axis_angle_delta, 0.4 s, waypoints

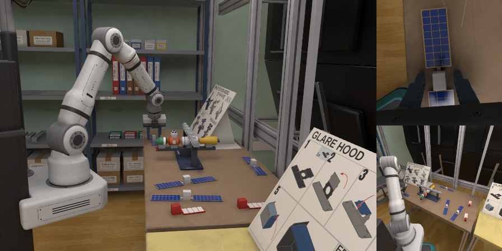R 551 206 18, 16 29 -94, 89 -46 1, 42. Base. Camera -297 -1170 429, 60 77 -21, 79 -61 2

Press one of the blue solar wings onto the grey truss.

position: 0.0 0.0 0.0; rotation: 0.10 -0.97 0.23 0.1; gripper: 0.2
base: -0.1 0.0 0.0
